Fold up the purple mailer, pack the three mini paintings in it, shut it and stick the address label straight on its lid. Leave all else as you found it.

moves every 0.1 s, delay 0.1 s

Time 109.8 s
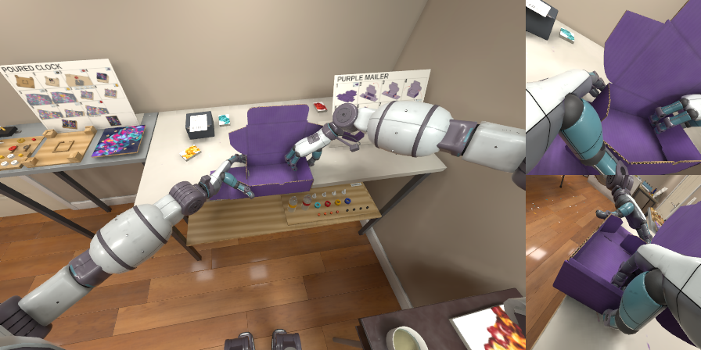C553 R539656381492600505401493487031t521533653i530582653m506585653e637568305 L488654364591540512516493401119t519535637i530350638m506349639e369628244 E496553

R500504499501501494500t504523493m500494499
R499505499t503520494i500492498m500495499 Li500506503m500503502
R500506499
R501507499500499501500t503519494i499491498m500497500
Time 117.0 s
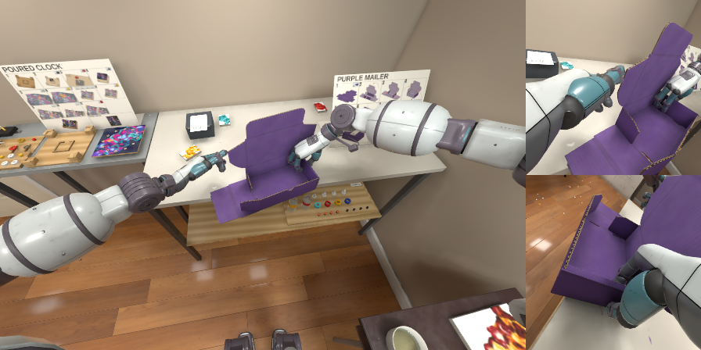C553 R541658381499600507401500487005t519546651i530568652m506574651e637567307 L465640348574567504495512401000t583382598i533402629m507394638e342594241 E496553

L502498474508509516500
L506498476508509516500
L510497480508509516500
L515497484507509516500
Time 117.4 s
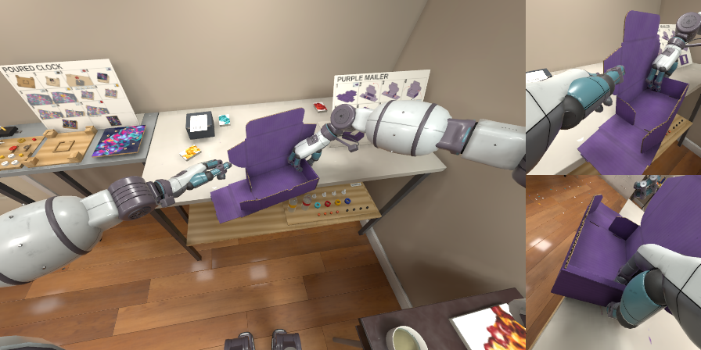C553 R541658382499600507401500487005t519546651i529568652m506574651e637567307 L464640339559581504480520404000t583382598i533400630m507394638e339588239 E496553

L520496488507509516500e507507517
L522496490507509516500e510511521
L524495491508509516500e513515524
L524496491508509516500
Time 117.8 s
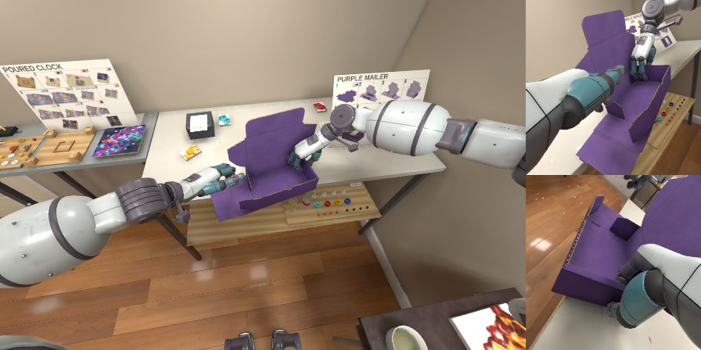C553 R541659382499600507401500487004t520546651i529569652m506573651e636567307 L471639332537593509461524411000t583382598i533400630m506394638e341591245 E496553

L524494491508509516500
L524494491507509516500
L525494491507509516500
L523494493507508514500
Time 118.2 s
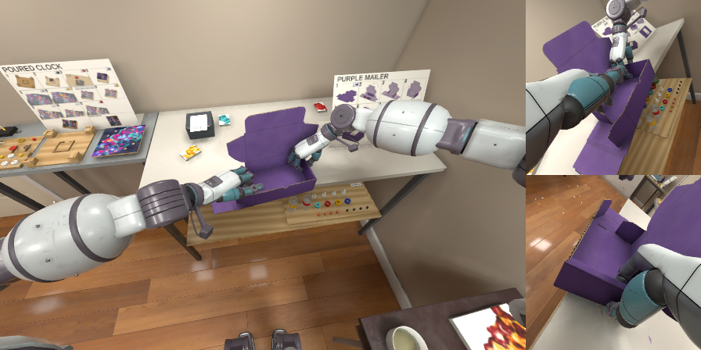C553 R541658382499600507401500487004t520546651i529569652m506573651e637567307 L480637328516597517444523421000t583382598i533400630m506394638e349599256 E496553

L514496496505505509500
L505499499
hold
hold
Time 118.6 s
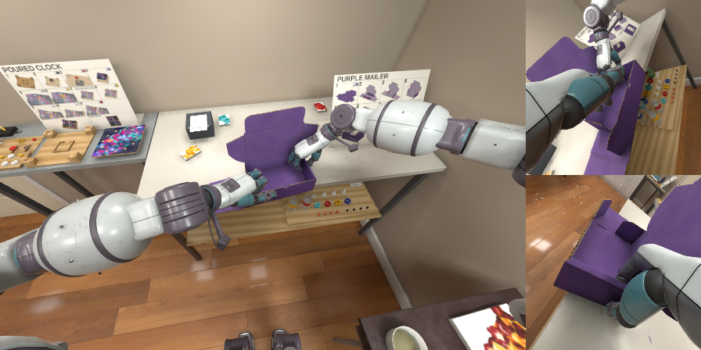C553 R541658382499600507401500487004t520546651i529569652m506573651e636567307 L486635326504597524435520427000t583382598i533400630m506394638e356604264 E496553

R501506500500502500500 L515503513501506501500
R501506500500504500500 L530506525503513501500e518502529
R501506500499505500500 L536507531503516501500
R501506500499505500500t506518494i500491497e502497499 L535506532503516501500
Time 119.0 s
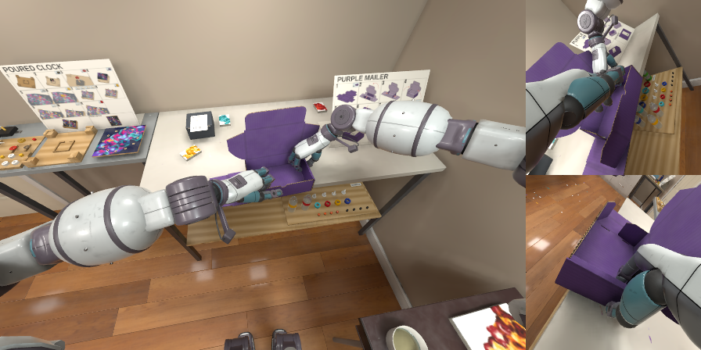C553 R541658382499600507401500489004t521546651i529570653m506572650e637567307 L490636330504597525430521431000t583382598i533400630m506395638e360605271 E496553

R501506500500505500500 L535506531503516500500
R501506500500505500500 L535506531504516500500
R501506499500505500500 L536506531504516500500
R501506499500504500500 L536506531503516500500
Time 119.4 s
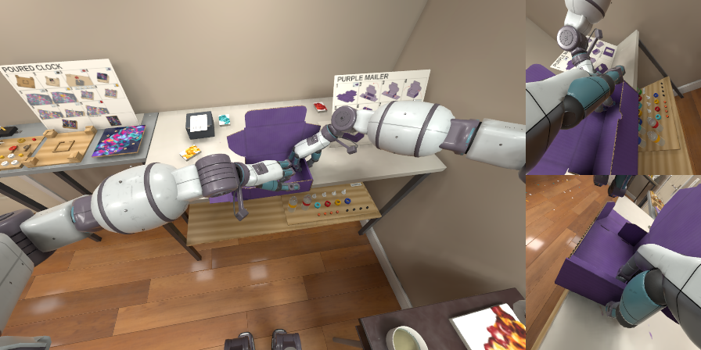C553 R541658382500600507400500496004t521546652i529569653m506572650e638565306 L507638344509595529414522453000t583382598i533400630m506395638e370604285 E496553

L536505531503515500500
L533505529503514500500e525485533
L521504519502509500500e516489521
Le505495507
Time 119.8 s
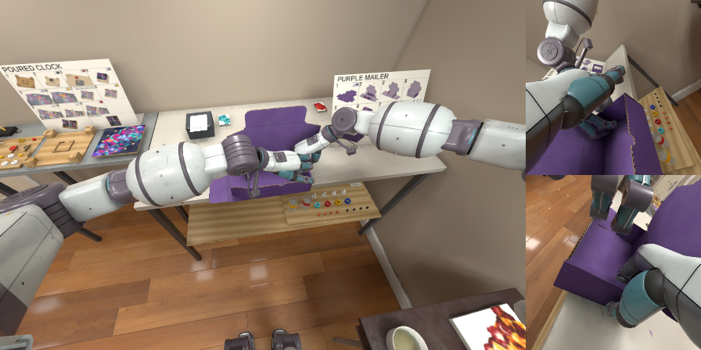C553 R541658381500600507400500499004t521546652i529569652m506572650e638565305 L521640355514594530407523472000t583382598i533400630m506395638e381599300 E496553

R501506499500501500500 L500501500
L499500500
hold
hold
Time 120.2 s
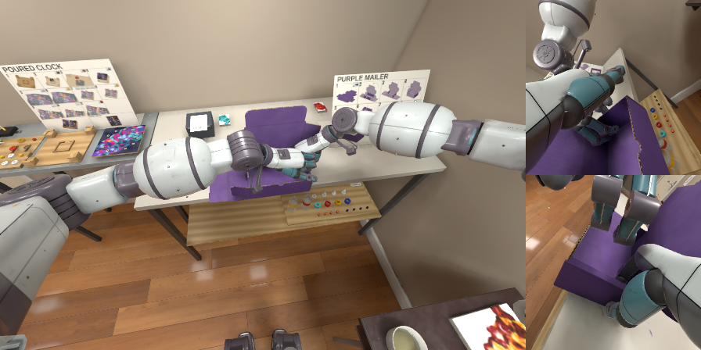C553 R541658382500600507400500499004t521546652i529569652m506572650e639565305 L524641358516594531405523478000t583382598i533400630m506395638e383598302 E496553

hold
L500501500
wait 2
L501501501
hold
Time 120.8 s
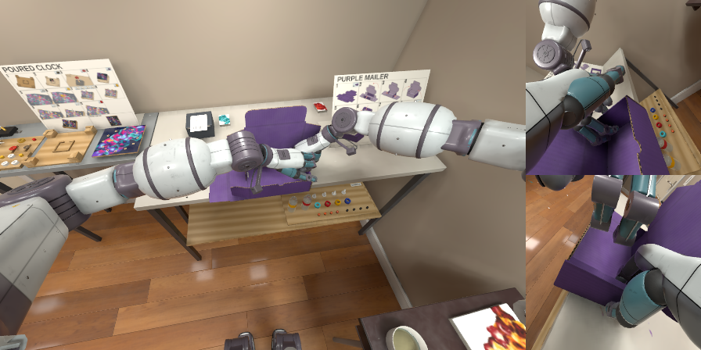C553 R541658382500600507400500499004t521546652i529569653m506572650e638565305 L524641358516594531405523477000t583382598i533400630m506395638e383598302 E496553

R501506498t505515496i500496499m501492497 L510504502
R502506496t504512497i500498500m501494498 L525510504500501500500
R502506495t504510498i500499500m500495499 L530518504
R502506494t503508497m500496499 L521522503
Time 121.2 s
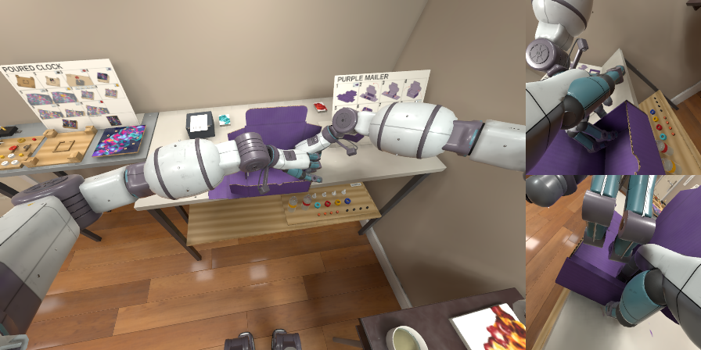C553 R541658381500600507400500499005t522546652i530571653m506572651e639565305 L531644359516594530405523478000t583382598i533400630m506395638e387600304 E496553

R501505495t501506498m500497500 L509521502
R500507496t501505498m500498500 L502516500
R500507498i500498499 L499513499
Rt501506499m500497500 L499512500
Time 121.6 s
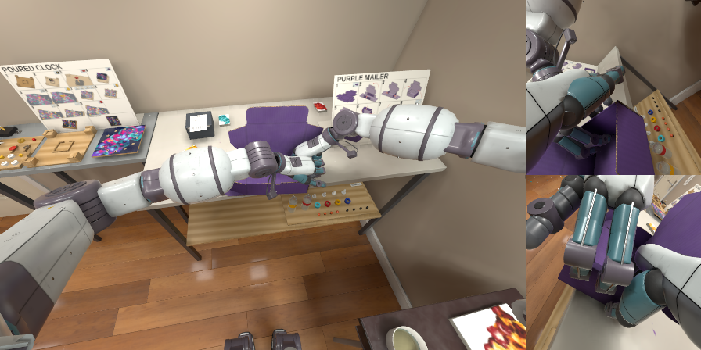C553 R541660379500600507400500500005t522546652i530571654m506572652e640565304 L535652359516594530405523478000t583382598i533400630m506394638e393605304 E496553

R501504499t501506499 L500510501
Rt501505499m500498500
Ri500497500m500497499 Lm501501500
hold
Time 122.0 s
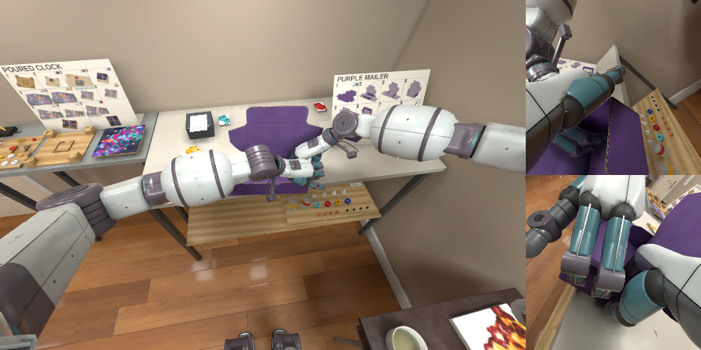C553 R541660379500600507400500500005t522546652i530571654m506572653e639566304 L535655359516594531405523478000t583382598i533400630m507394638e393607303 E496553

hold
Rt500506498i500497499 Lm500501499
hold
L499500499
Lm499502500
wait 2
L500490500
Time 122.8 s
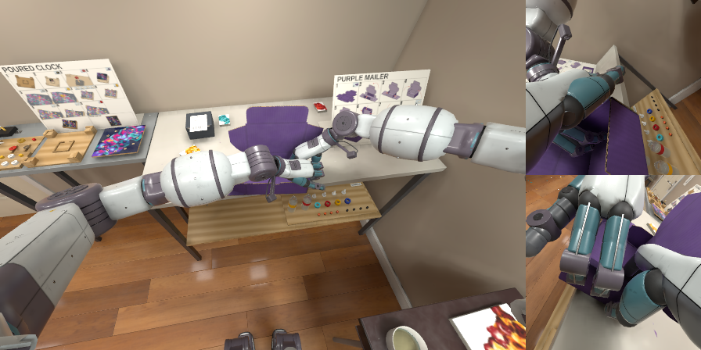C553 R541660379500600507400500500005t522546652i530571654m506572652e639566304 L535655359516594531405523478000t583382598i533399630m507394637e393607303 E496553

L499481500
L494475501i499500500
L489477500m501500500e488484504
L492485500i500499500m500499500
